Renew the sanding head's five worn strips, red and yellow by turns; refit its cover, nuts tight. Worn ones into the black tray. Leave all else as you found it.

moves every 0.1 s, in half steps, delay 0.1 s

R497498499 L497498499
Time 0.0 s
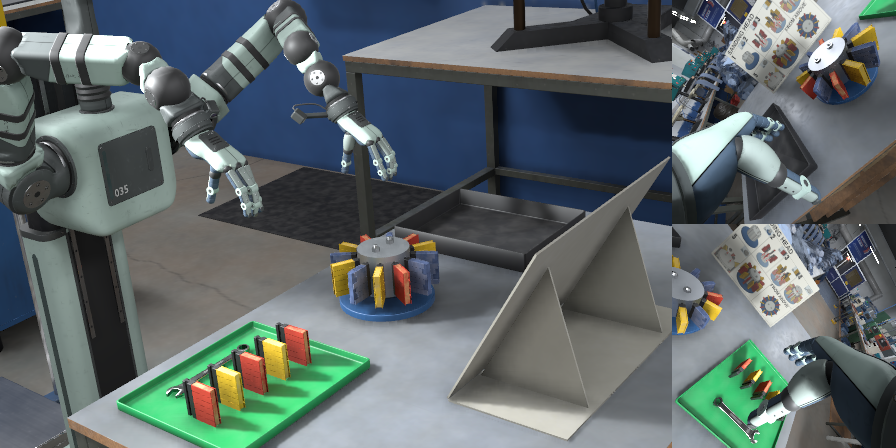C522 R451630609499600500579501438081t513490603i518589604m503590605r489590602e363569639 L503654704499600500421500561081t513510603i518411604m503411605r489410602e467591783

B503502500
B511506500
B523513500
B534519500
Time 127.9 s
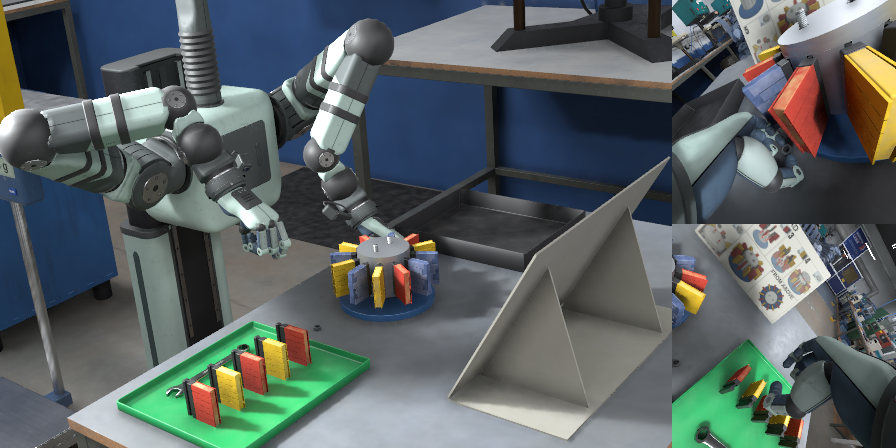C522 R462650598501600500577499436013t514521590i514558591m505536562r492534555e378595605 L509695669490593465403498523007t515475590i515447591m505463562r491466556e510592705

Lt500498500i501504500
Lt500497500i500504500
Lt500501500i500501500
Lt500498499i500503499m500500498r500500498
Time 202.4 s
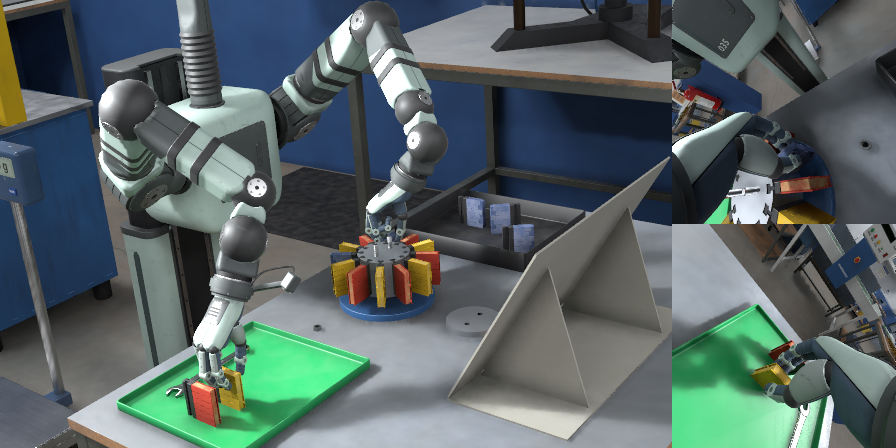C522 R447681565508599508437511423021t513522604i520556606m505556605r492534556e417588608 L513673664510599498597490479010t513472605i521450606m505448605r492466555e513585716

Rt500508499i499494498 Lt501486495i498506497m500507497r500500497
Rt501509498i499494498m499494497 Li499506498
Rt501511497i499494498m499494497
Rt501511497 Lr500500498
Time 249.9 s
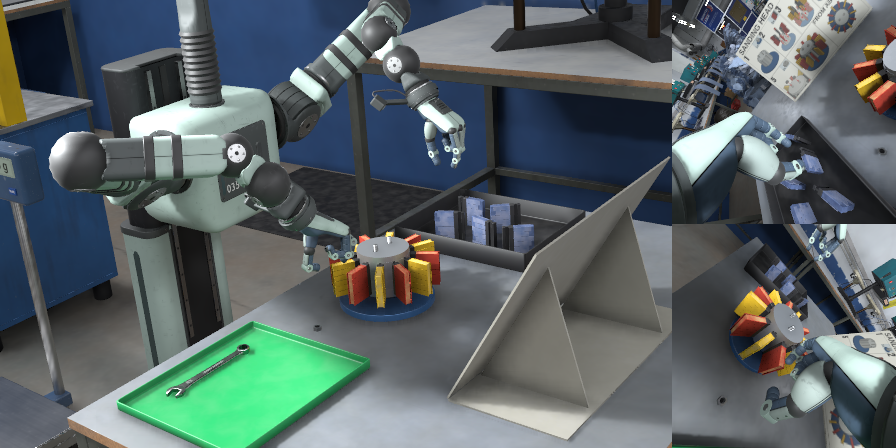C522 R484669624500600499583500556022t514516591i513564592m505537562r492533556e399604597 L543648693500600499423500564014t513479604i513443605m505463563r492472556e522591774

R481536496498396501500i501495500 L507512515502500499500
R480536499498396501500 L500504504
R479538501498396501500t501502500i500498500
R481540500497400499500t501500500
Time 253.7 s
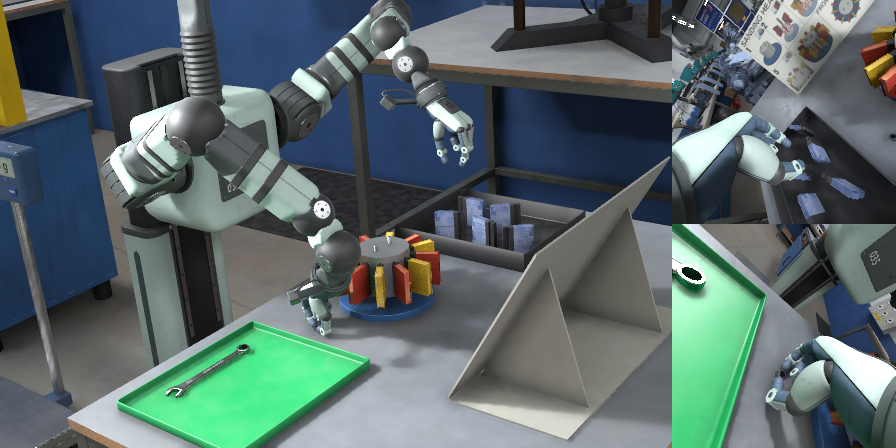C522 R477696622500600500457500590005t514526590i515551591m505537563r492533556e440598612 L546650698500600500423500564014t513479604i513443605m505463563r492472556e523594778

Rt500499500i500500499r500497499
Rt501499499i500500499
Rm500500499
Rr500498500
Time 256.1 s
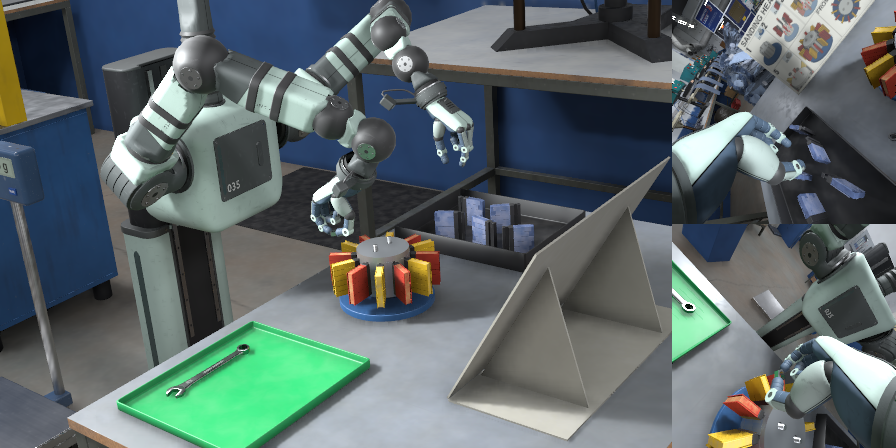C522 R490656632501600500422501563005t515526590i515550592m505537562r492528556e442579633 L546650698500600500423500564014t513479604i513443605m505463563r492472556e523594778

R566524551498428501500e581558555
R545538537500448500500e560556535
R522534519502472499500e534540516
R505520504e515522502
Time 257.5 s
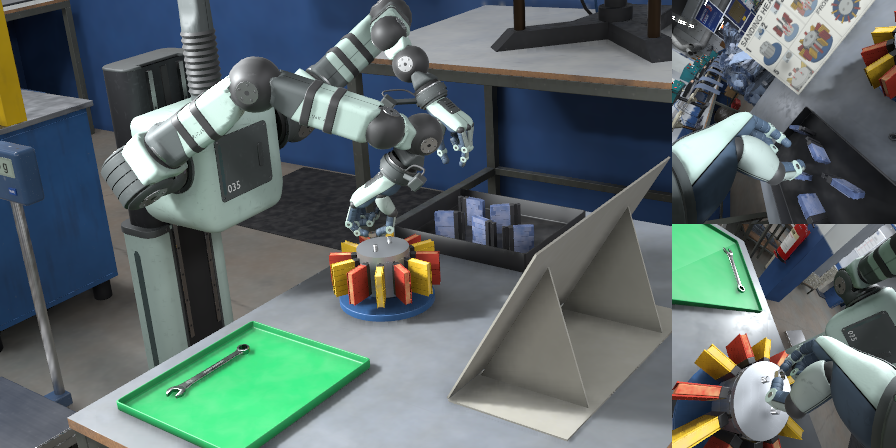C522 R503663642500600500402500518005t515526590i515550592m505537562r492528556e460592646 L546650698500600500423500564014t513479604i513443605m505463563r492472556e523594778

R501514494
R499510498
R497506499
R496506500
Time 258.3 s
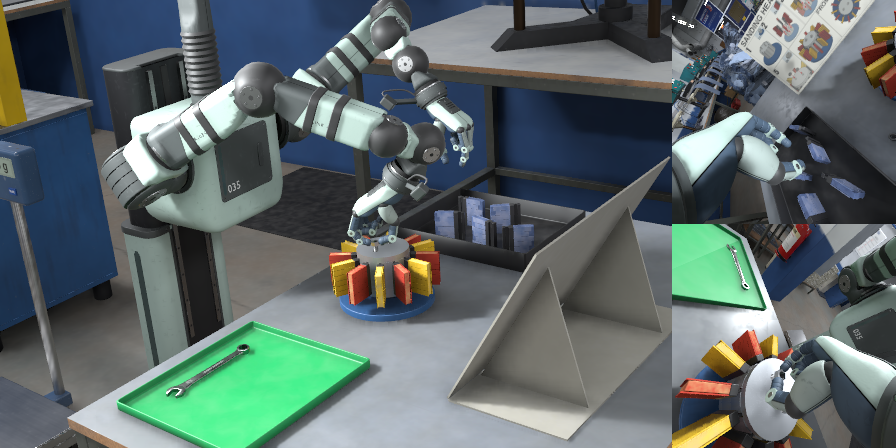C522 R504667641500600500402500518005t515526590i515550592m505537562r492528556e462594646 L546650698500600500423500564014t513479604i513443605m505463563r492472556e523594778

R494500502
hold
R496500498
hold
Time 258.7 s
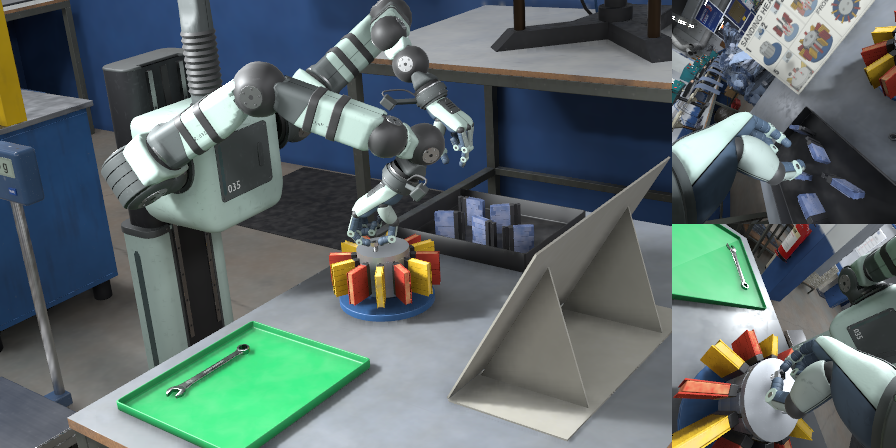C522 R504667641500600500402500518005t515526590i515550592m505537562r492528556e462594646 L546650698500600500423500564014t513479604i513443605m505463563r492472556e523594778

hold
R497500499
R498504501
R498506501
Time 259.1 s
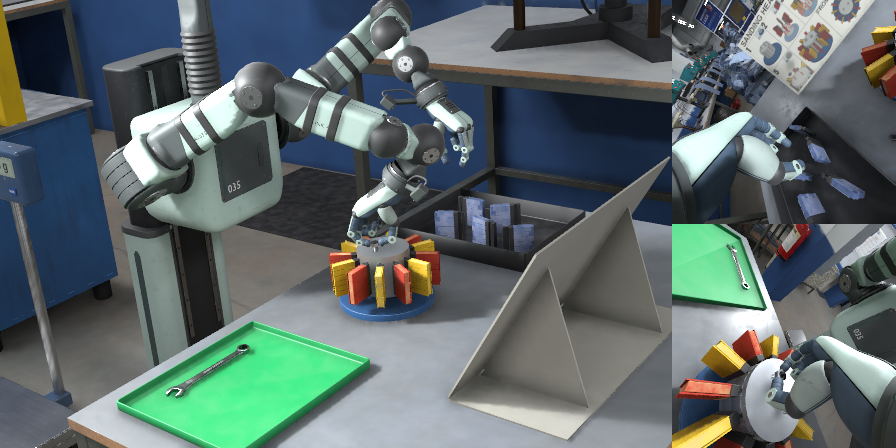C522 R504668641500600500402500518005t515526590i515550592m505537562r492528556e462594646 L546650698500600500423500564014t513479604i513443605m505463563r492472556e523594778

R497504499
R497504499
hold
hold
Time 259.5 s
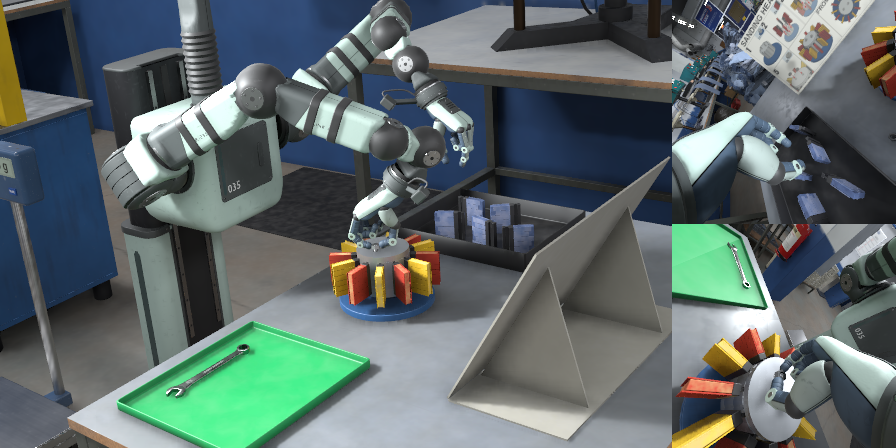C522 R504669641500600500402500518005t515526590i515550592m505537562r492528556e462595646 L546650698500600500423500564014t513479604i513443605m505463563r492472556e523594778

hold
R496502500t499503501i500497500r500506500
R496504500t499504501i500495500
R496502500499502498500t500499500
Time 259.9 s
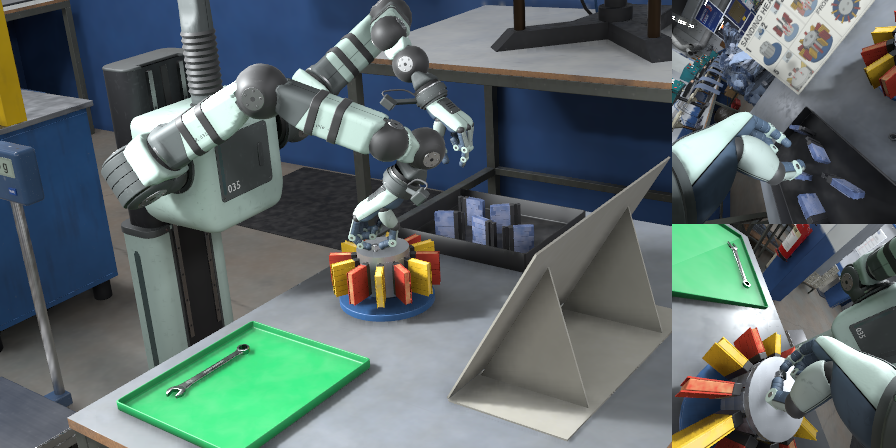C522 R504669641500600500402500518004t515526591i515549592m505537562r492531556e462595647 L546650698500600500423500564014t513479604i513443605m505463563r492472556e523594778

R496500500499504498500t500502499i500499499r500501499
R497500499500508500500t501505497i501497497m500500498r500500498
R497500499501514502500t501508497i501495497m500500497r500500497
R498500501500532500500
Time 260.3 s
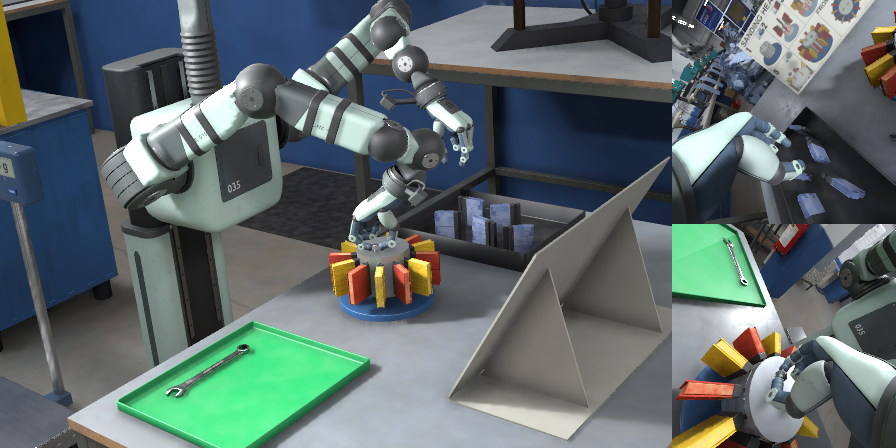C522 R504670641501600500403501523003t514526590i516548591m505537561r492534554e462595646 L546650698500600500423500564014t513479604i513443605m505463563r492472556e523594778

R498498501502554499500t501507497m500500497r500500498
R498498501502582499500r500500498
R500500500502604499500m500500497r500500498
R502500499502612499500r500500498
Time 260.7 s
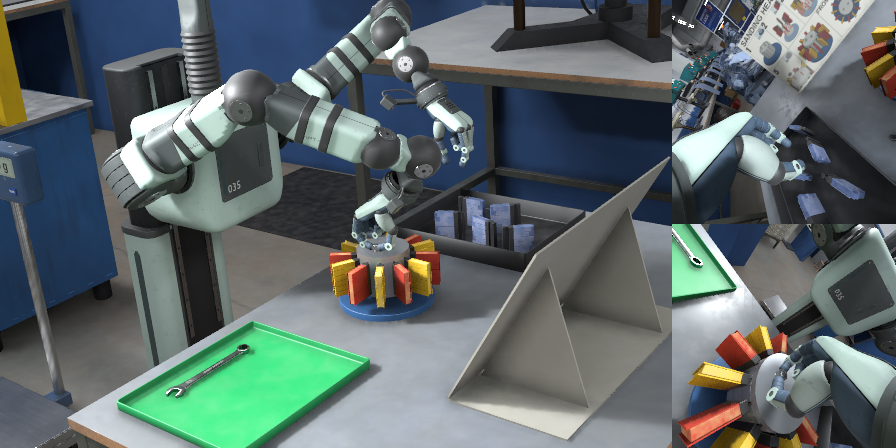C522 R504670641500600500424501565002t515527590i515548591m505537557r492534552e458595637 L546650698500600500423500564014t513479604i513443605m505463563r492472556e523594778

R502498499502614499500
R501498497502614499500t501506498m500500498r500500498
R501498497502614499500
R501498497501614497500
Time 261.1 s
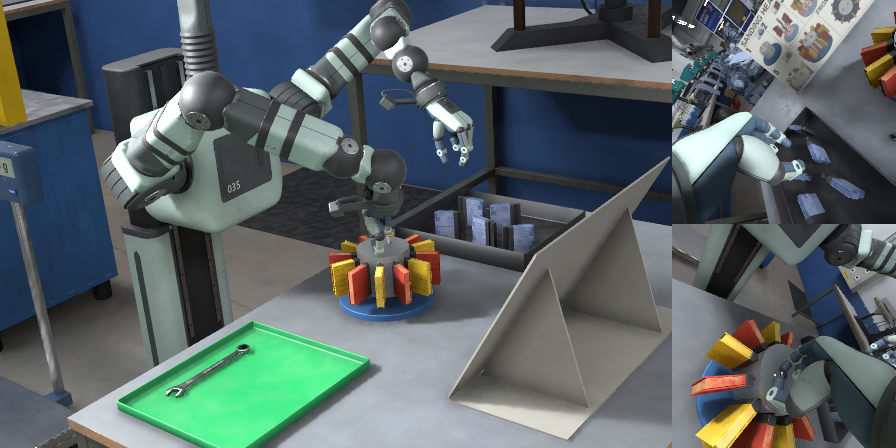C522 R505670641500600500500500600002t515528590i515548591m506537555r492534549e444591622 L546650698500600500423500564014t513479604i513443605m505463563r492472556e523594778

R500500496501614497500i501494497m500501498r500501498
R500500496503614498500e436480477
R500500496503614498500
R500500496502614499500
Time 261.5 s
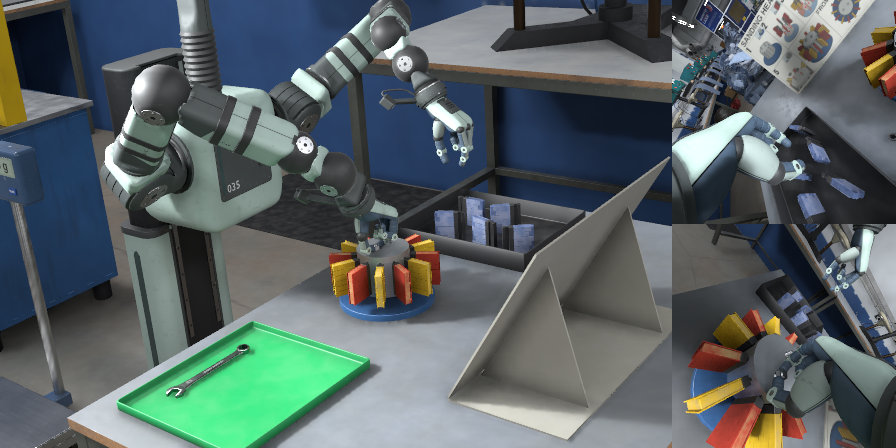C522 R505670640500600500575500566003t515528590i515548591m506538553r492535547e428585615 L546650698500600500423500564014t513479604i513443605m505463563r492472556e523594778

R498500497500614500500r500501500
R498500497500614500500e523462559
R498500497501612497500e544478555
R496500498501608497500e560486568
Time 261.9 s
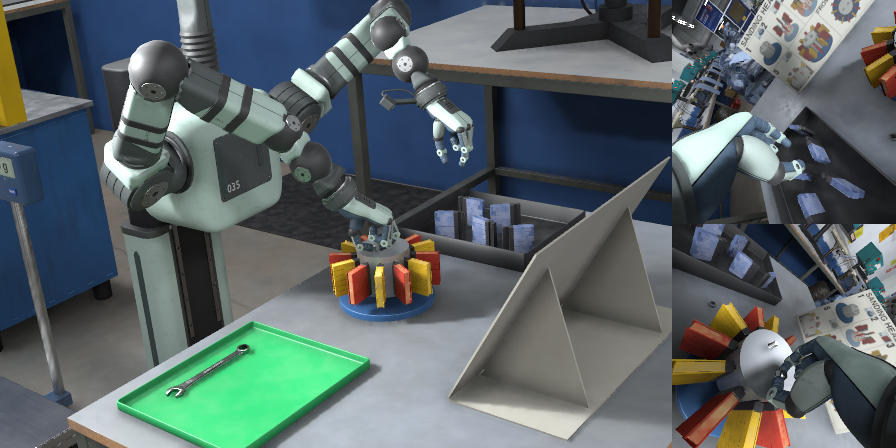C522 R504670640500600500599500488003t515527590i515548591m506538553r492536547e427578622 L546650698500600500423500564014t513479604i513443605m505463563r492472556e523594778

R496500498502606499500
R496500498502608499500
R496500498502612499500
R496500498502604499500
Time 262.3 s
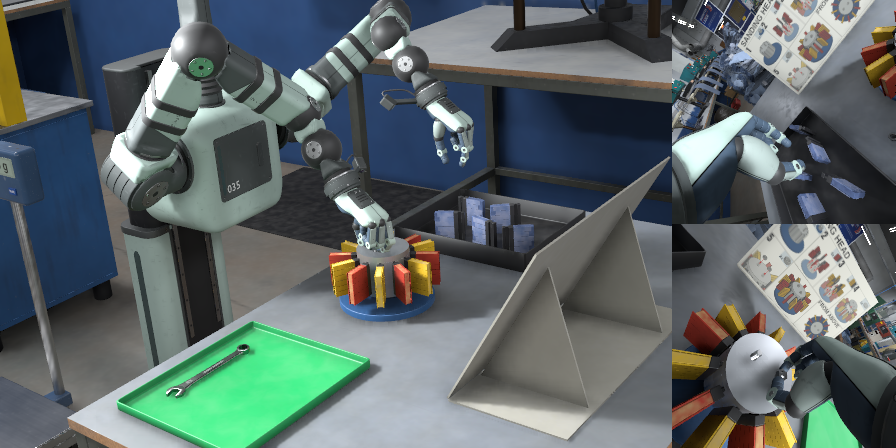C522 R504670640501600500561499421003t515527590i515548591m506538553r492536547e440575640 L546650698500600500423500564014t513479604i513443605m505463563r492472556e523594778

R494500499502590499500
R494500499502568499500
R497500499501550502500
R497500499501530502500
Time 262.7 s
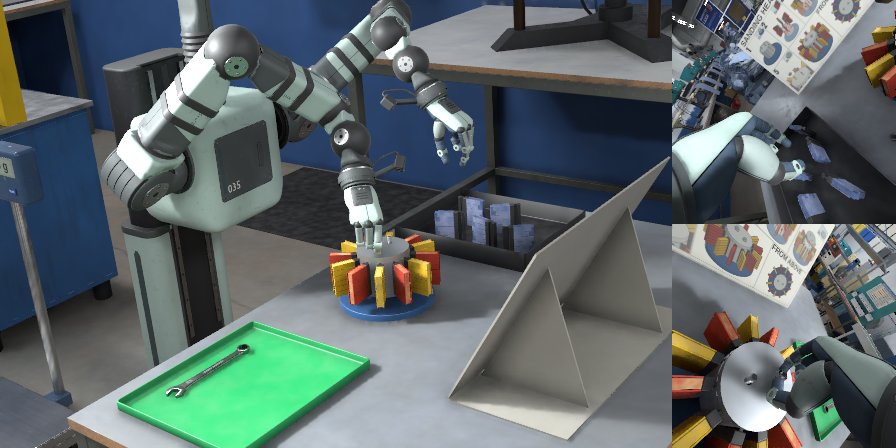C522 R504670640501600500506500400003t514527590i515547591m506538553r492536547e452580654 L546650698500600500423500564014t513479604i513443605m505463563r492472556e523594778

hold
hold
hold
R498500501i500496498e506506491
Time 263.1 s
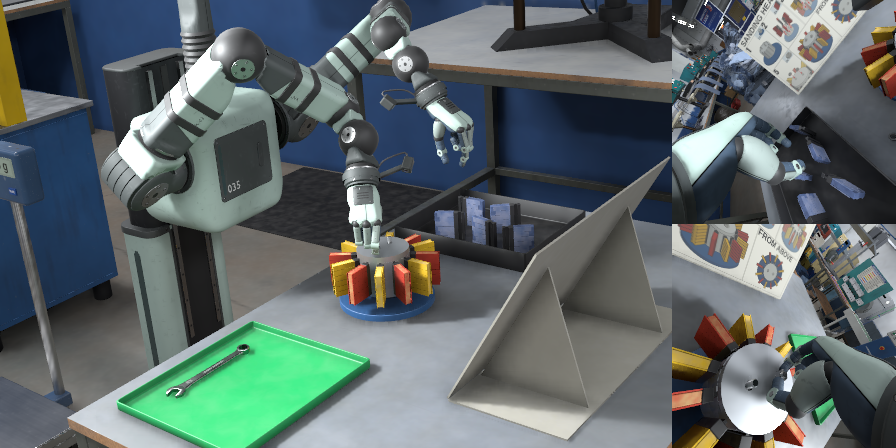C522 R504670640501600500497500400003t514527590i515547591m506538553r492536547e454581656 L546650698500600500423500564014t513479604i513443605m505463563r492472556e523594778

R498498504500496500500t500503499i500498500e506506487
R498498504500476500500t500499500i500499500
R498500501500452500500i500500499
R497500499499424498500t500498500i500500499
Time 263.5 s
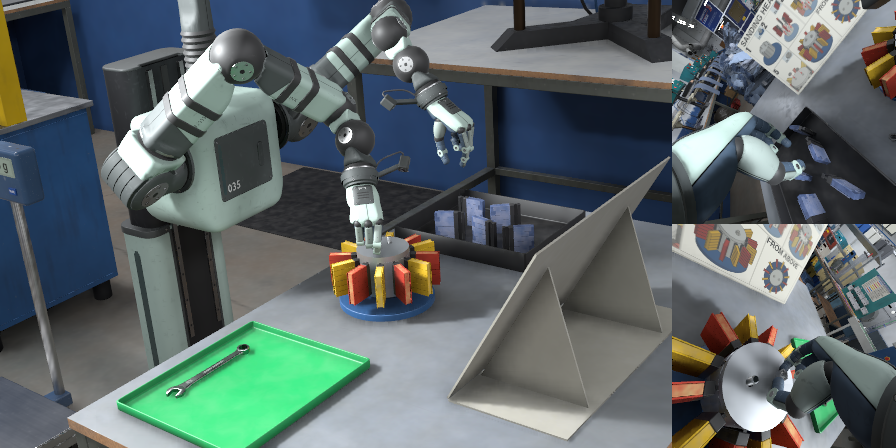C522 R504670640500600500509500400004t514526590i515549592m506538553r492536547e453581653 L546650697500600500423500564014t513479604i513443605m505463563r492472556e523594778

R497500499499402498500i500500499
R497498499498394501500t500498500i500501499
R497498499498392501500t500495500i500506499m500500502r500499501
R499498498500392500500i499507499m500499505r500499504e426516384
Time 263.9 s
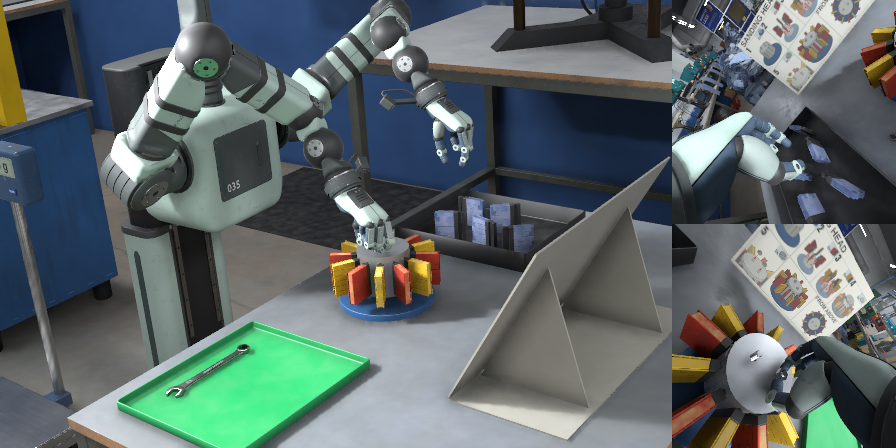C522 R504670640500600500572500431008t514524590i515551591m506538553r492536547e442575641 L546650698500600500423500564014t513479604i513443605m505463563r492472556e523594778

R498500497499396498500t500498500i499506500m500498506r500499504
R498500497499396498500t500501500i499502501m500499506r500499505
R499500498498396501500i500500501m500500505r500499504
R502498499498394501500r500499503
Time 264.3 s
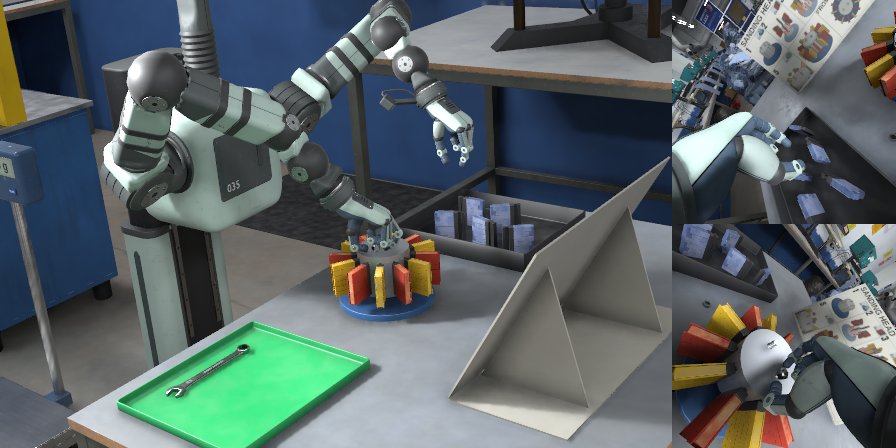C522 R504670640501600500600499502013t514521590i514558591m506536560r492534553e426581618 L546650697500600500423500564014t513479604i513443605m505463563r492472556e523594778

R500498500498392501500r500500502
R500500500497390499500
R500500500499390498500
R499498503500390500500
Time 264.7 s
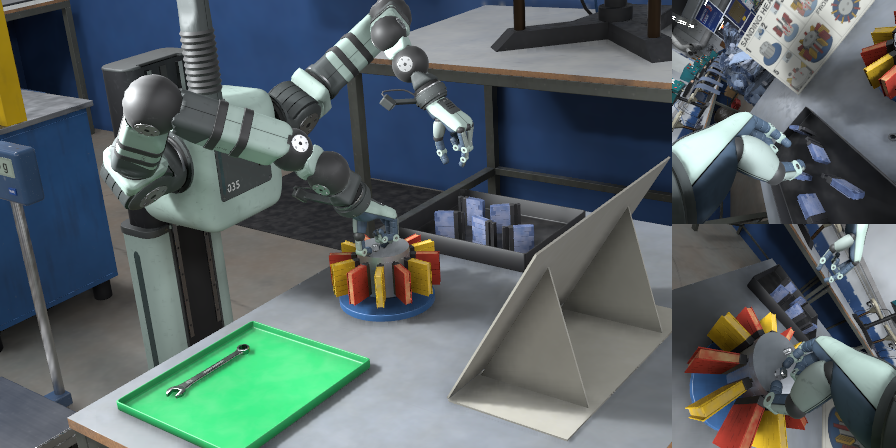C522 R505670640501600499568500573012t514522590i514557592m506536562r492534555e425588611 L546650697500600500423500564014t513479604i513443605m505463563r492472556e523594778

R498500504498392501500
R498500504498392501500
R498498504498392501500
R495498503497392502500
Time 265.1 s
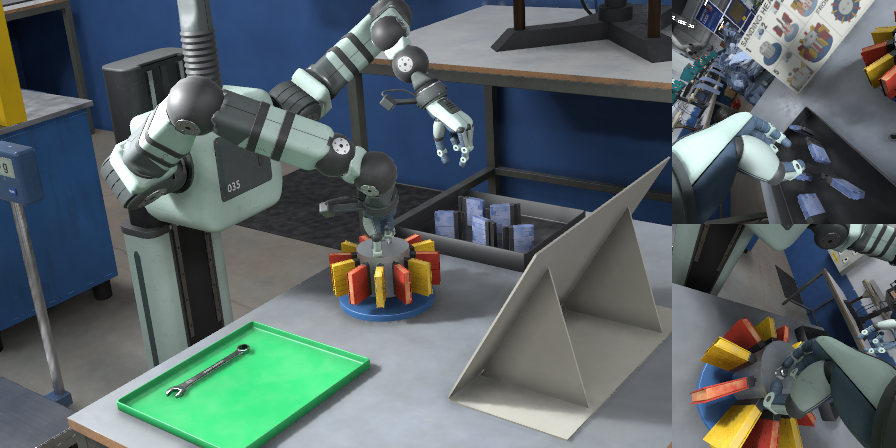C522 R505670640501600500494500600012t514522590i514557592m506536562r492534555e440591617 L546650698500600500423500564014t513479604i513443605m505463563r492472556e523594778

R495500503497390502500
R495500503498390501500
R494500502498394501500
R493498500498416501500
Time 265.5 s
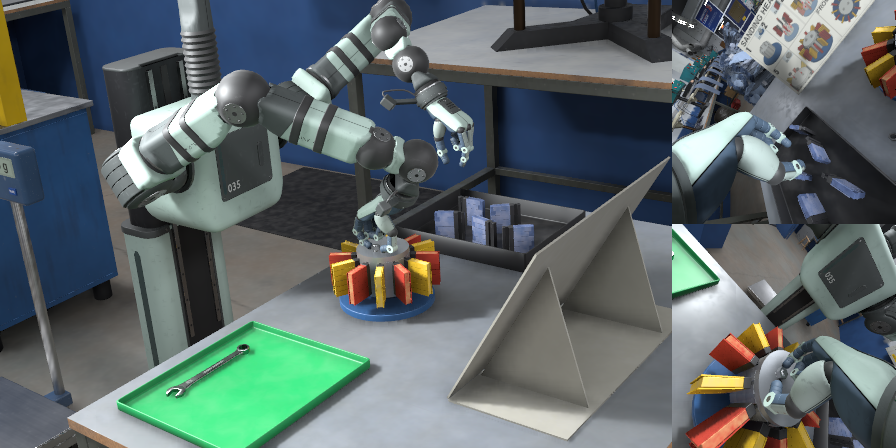C522 R505670641501600500423501564012t514522590i514557592m506536562r492534555e456594633 L546650698500600500423500564014t513479604i513443605m505463563r492472556e523594778

R496498500498446501500
R496498498500472500500
R496500498
hold
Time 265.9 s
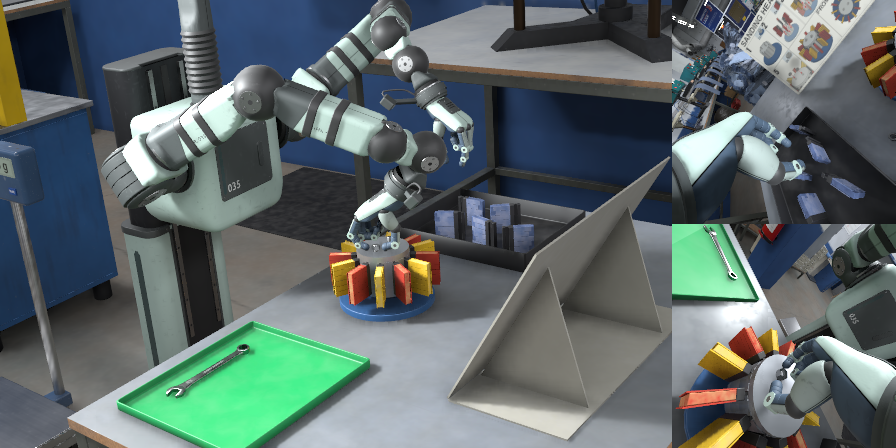C522 R504670641500600500405500532012t514522590i514557592m506536562r492534555e461595644 L546650698500600500423500564014t513479604i513443605m505463563r492472556e523594778

hold
Ri500499500
Rt500504500i500495500
R497500499500502500500
R497500499500504500500t501504500i501495500
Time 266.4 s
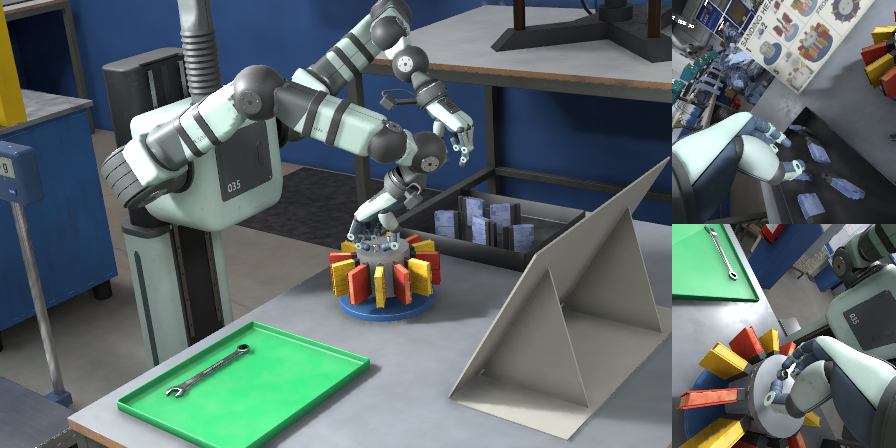C522 R504670641500600500405500532009t514524590i515554592m506536562r492534555e461595644 L546650698500600500423500564014t513479604i513443605m505463563r492472556e523594778

R497498499499508498500i501495500
R497498499499516498500t500502500i500495500
R498498501502534499500t500502500i500500499
R500500500502554499500t500502500i500501499
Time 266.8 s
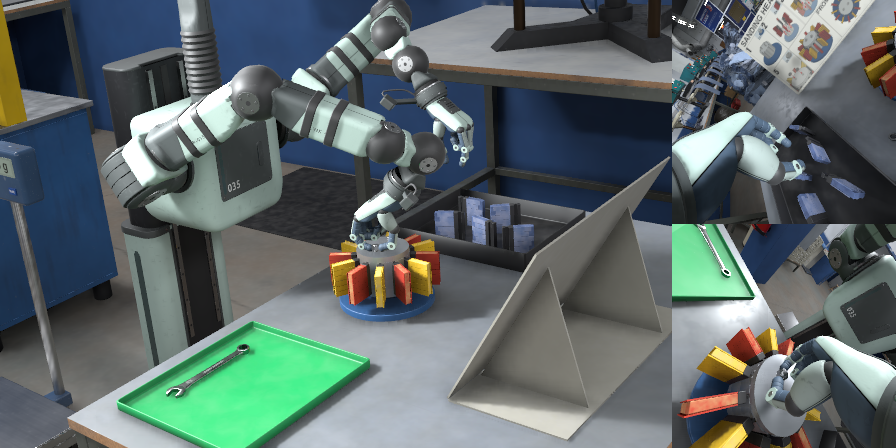C522 R504670641501600499409501542004t515527591i515550592m506536562r492534555e461595642 L546650698500600500423500564014t513479604i513443605m505463563r492472556e523594778

R499500498502580499500t500500499i501496498
R499500498502600499500t500502498i501493498m500500498r500500498
R499498498502608499500t500503498i501492498m500500497
R500498496502610499500t501504498i501493497r500500497
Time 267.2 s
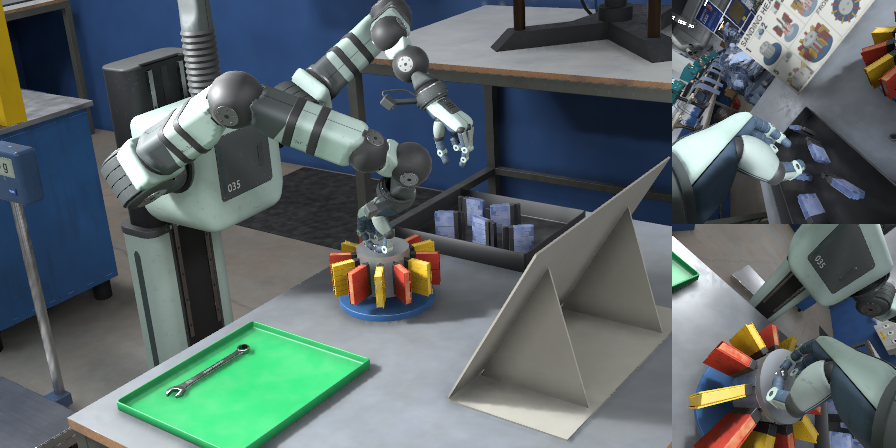C522 R505670641501600499451501587003t515527590i515550592m506536561r492534554e453594630 L546650698500600500423500564014t513479604i513443605m505463563r492472556e523594778

R500498496503610498500m500500497e419490429
R500498496503610498500r500500498
R497498495502610499500m500500497r500500498
R497498495502610499500r500500498
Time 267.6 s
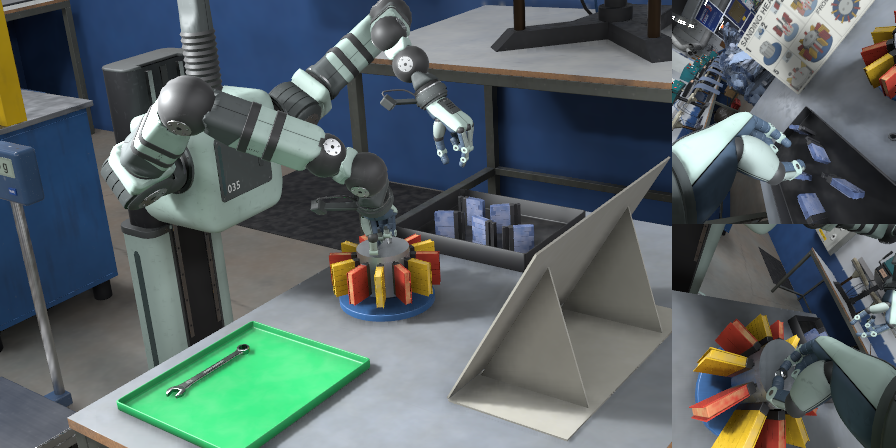C522 R505670641500600500530500595003t515528590i515549591m506536557r492534551e437591616 L546650698500600500423500564014t513479604i513443605m505463563r492472556e523594778

R497498495502610499500m500500497r500500498
R495498496502612499500r500500498e457480496
R496498498502612499500
R494500499501610497500m500501498r500501498
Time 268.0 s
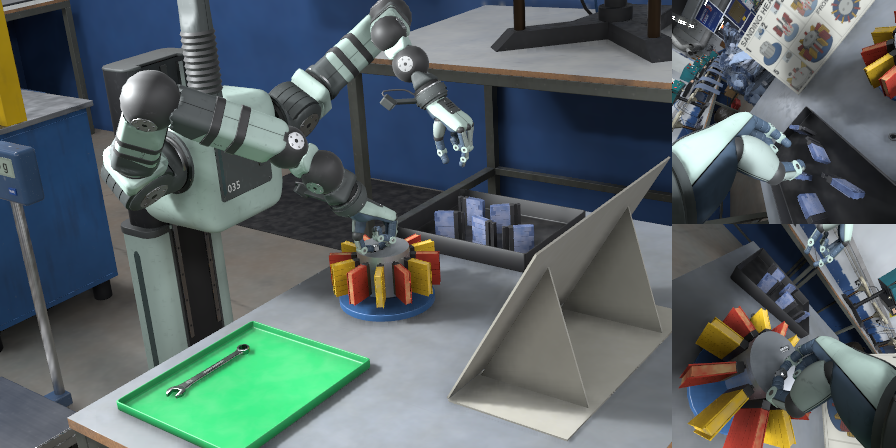C522 R505670640500600500591500542003t515528590i515549591m506536554r492534549e424586612 L546650698500600500423500564014t513479604i513443605m505463563r492472556e523594778

R494500499499608498500t500504498
R494498499500606500500e556462576
R496498500502604499500r499501499
R496500500502606499500
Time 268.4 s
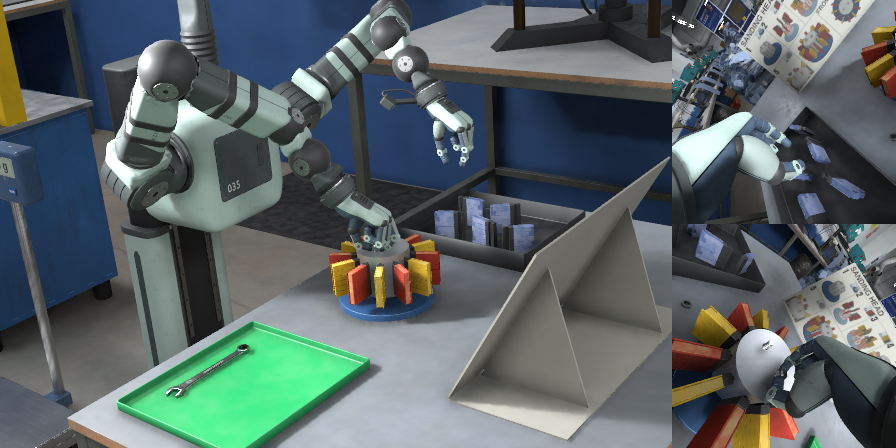C522 R504670640500600500594500465003t515527590i515549591m506537553r492535547e430578624 L546650698500600500423500564014t513479604i513443605m505463563r492472556e523594778

R497498502502608499500
R497498502502610499500
R497498502500600500500t500506498i501493498r500501500
R498498504500584500500e553532554
